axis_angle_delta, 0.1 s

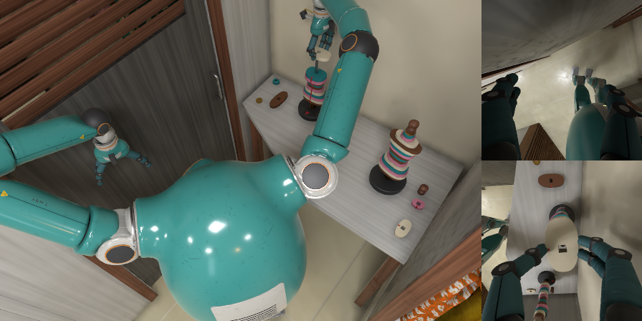R 491 -488 308, 0 0 -100, 53 -85 0, 44, tips 0 -30 145, 12 30 146, -12 31 146. L 267 245 277, 6 8 -100, 6 -100 -8, 126, tips 0 75 145, 12 -74 147, -12 -74 147. Base. Camera -395 -12 1113, 56 -8 -82, -30 -95 -10

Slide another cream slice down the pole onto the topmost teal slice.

right position: 0.0 0.0 -0.9; rotation: -0.07 -0.99 0.15 0.1; gripper: 2.9; thumb: 0.0 2.4 -0.8; index: 0.0 -2.0 -0.6; middle: 0.0 -1.8 -0.5
left position: 0.0 0.0 0.0
base: 0.0 0.0 0.0
